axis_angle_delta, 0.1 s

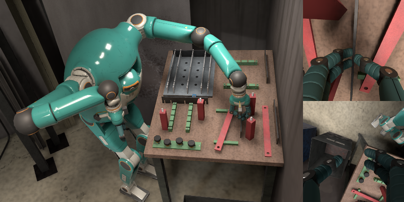R 310 -322 258, 0 0 -100, -68 73 0, 39, tips 0 -29 146, 12 27 147, -12 27 147. L 651 118 53, 9 3 -100, -94 -32 -9, 0, tips 0 8 145, 12 -7 146, -12 -7 147. Base. Camera 977 -945 1267, -44 57 -69, 86 50 -14

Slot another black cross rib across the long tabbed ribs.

right position: 0.0 0.0 0.0; gripper: 3.9; thumb: 0.0 0.0 0.0; index: 0.0 0.0 0.0; middle: 0.0 0.0 0.0
left position: 0.0 0.0 1.9; rotation: -0.41 -0.83 0.38 0.1; thumb: 0.0 -3.0 -2.0; index: 0.0 2.4 -1.4; middle: 0.0 2.5 -1.5
base: 0.0 0.0 0.0
